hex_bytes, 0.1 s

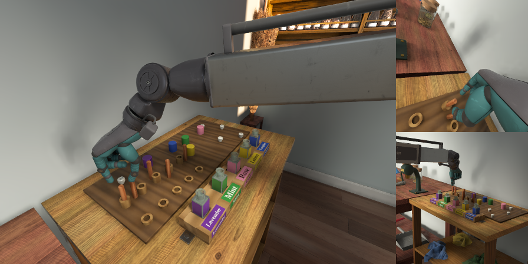R -182 274 316, 0 100 0, -100 0 -7, 15, tips 15 24 122, 15 71 123, 6 36 87, -9 31 78, -18 32 70. Camera 367, -1 46 89, 100 2 0

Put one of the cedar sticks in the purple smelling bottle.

80C805829800800800E288008338008007CD800800800800800800800800800800
